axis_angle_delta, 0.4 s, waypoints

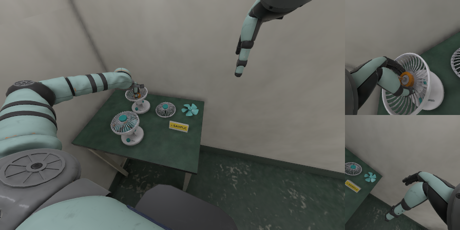R 405 -2 467, 0 0 -100, 100 0 0, 81, tips 13 -10 103, 18 89 104, 3 90 105. L 554 462 113, -1 -1 -100, -88 -48 1, 44, tips 13 -11 105, 18 -67 105, 3 -67 105. Base. Camera 117 33 594, 58 26 -77, 37 -93 -4

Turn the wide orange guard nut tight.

right position: -0.1 0.0 0.0; rotation: -0.54 -0.84 -0.04 0.2
left position: 0.0 0.1 0.0; rotation: 0.01 0.00 1.00 50.8; gripper: 4.4; thumb: -0.1 -0.1 0.0; index: 0.0 0.0 0.0; middle: 0.0 0.0 0.0
base: 0.0 0.0 0.0
